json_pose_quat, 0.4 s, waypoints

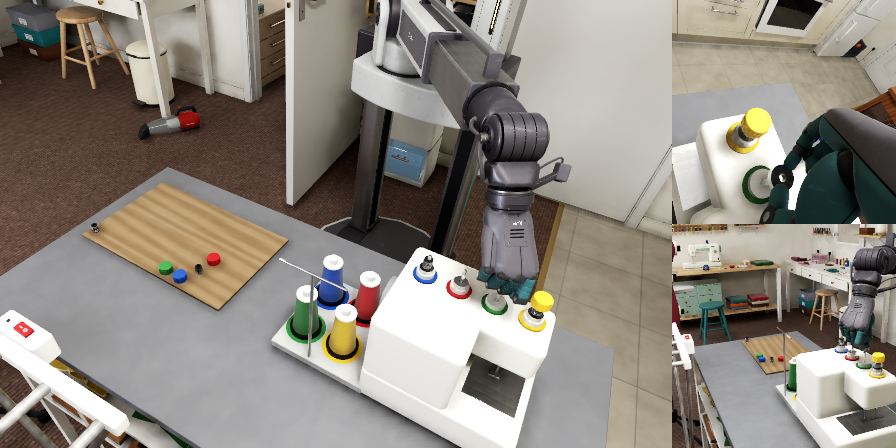R 632 484 268, -17 -11 -98, 75 63 -20, 2, tips 18 31 104, 18 63 105, 7 33 72, -8 29 66, -17 31 58. Base. Camera 1201 523 798, -65 -39 -65, -56 82 6
{"arm": {"position": [0.632, 0.484, 0.268], "rotation": [0.053, -0.421, -0.901, 0.085], "gripper": 0.002, "thumb": [0.018, 0.031, 0.104], "index": [0.018, 0.063, 0.105], "middle": [0.007, 0.033, 0.072], "ring": [-0.008, 0.029, 0.066], "little": [-0.017, 0.031, 0.058]}, "base": [0.000, 0.000, 0.000]}

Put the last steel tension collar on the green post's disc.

{"arm": {"position": [0.632, 0.483, 0.252], "gripper": 0.000, "thumb": [0.017, 0.034, 0.101], "index": [0.018, 0.059, 0.103], "ring": [-0.008, 0.029, 0.064], "little": [-0.016, 0.031, 0.059]}}
